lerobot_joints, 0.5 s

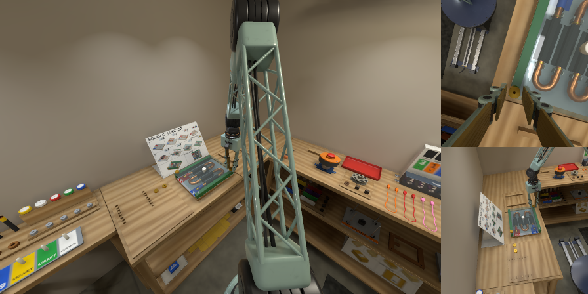R joints 42 38 112 0 30 -140, 560 -475 93, 0 0 -100, 99 15 0, 36. Torso joints 158. Base. Camera 43 147 759, 60 -60 -53, -71 -71 0
{"j1.pos": 41.7, "j2.pos": 38.5, "j3.pos": 111.7, "j4.pos": -0.4, "j5.pos": 29.9, "j6.pos": -140.3, "grip.pos": 21, "t1.pos": 158.1, "forward.pos": 0.0, "left.pos": 0.0, "turn_left.pos": 0.0}

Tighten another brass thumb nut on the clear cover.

{"j1.pos": 41.7, "j2.pos": 38.5, "j3.pos": 111.7, "j4.pos": -0.4, "j5.pos": 29.8, "j6.pos": -149.2, "grip.pos": 0, "t1.pos": 158.1, "forward.pos": 0.0, "left.pos": 0.0, "turn_left.pos": 0.0}
